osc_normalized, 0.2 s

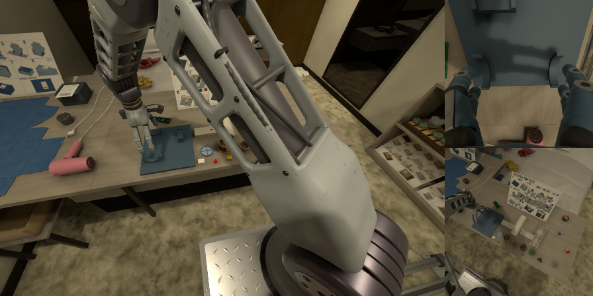R 788 370 78, -1 0 -100, -100 0 1, 126, tips 18 -74 147, 18 74 147, -18 74 147, -18 -74 147. Base. Camera 292 175 559, 62 -12 -78, -20 -98 0

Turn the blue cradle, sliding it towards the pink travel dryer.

[0.001, 0.000, -0.059, 0.000, 0.000, 0.014, -1.00, 0.000, 0.000, 0.000, 0.000, 0.000, 0.000, 0.000, 0.000, 0.000, 0.000, 0.000, 0.000, 0.000, 0.000, 0.000]
